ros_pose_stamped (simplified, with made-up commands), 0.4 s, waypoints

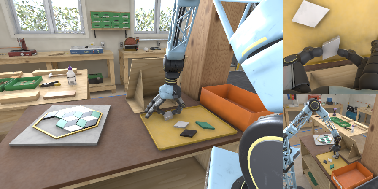R 395 -504 905, 1 0 -100, 86 50 0, 38, tips 0 -33 158, 30 117 163, 0 28 161, -30 115 165. Base. Camera 197 210 1329, 41 -82 -39, -89 -45 1
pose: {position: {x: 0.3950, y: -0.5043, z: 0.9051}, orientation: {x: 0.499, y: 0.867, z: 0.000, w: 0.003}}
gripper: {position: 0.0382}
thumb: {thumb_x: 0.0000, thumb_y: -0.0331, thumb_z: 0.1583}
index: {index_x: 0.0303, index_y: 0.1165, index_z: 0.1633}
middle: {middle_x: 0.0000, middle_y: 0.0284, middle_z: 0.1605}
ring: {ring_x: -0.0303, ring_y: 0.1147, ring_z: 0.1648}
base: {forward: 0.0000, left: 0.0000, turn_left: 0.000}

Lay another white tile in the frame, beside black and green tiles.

pose: {position: {x: 0.3949, y: -0.4998, z: 0.9171}, orientation: {x: 0.499, y: 0.867, z: 0.001, w: 0.003}}
gripper: {position: 0.0233}
thumb: {thumb_x: 0.0000, thumb_y: -0.0306, thumb_z: 0.1576}
index: {index_x: 0.0303, index_y: 0.1104, index_z: 0.1671}
middle: {middle_x: 0.0000, middle_y: 0.0249, middle_z: 0.1592}
ring: {ring_x: -0.0303, ring_y: 0.1107, ring_z: 0.1675}
base: {forward: 0.0003, left: -0.0001, turn_left: 0.000}
